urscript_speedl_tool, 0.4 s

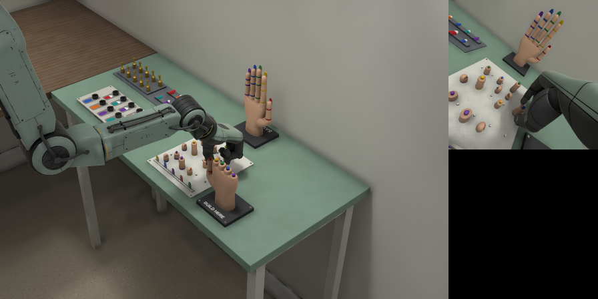R -8 1026 1292, 0 100 0, 75 0 67, 14, tips 19 33 148, 20 79 150, 8 52 89, -13 48 79. Base. Camera 1066, 0 60 80, 100 0 0

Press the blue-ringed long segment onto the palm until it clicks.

speedl(in_tool([0.000, 0.000, 0.000, 0.00, 0.00, 0.00]), a=5)
rq_move(239)
set_thumb([0.000, 0.012, 0.000])
set_index([0.000, -0.006, 0.000])
set_middle([0.000, 0.000, 0.000])
set_ring([0.000, 0.000, 0.000])
set_base([0.000, 0.000, 0.000])
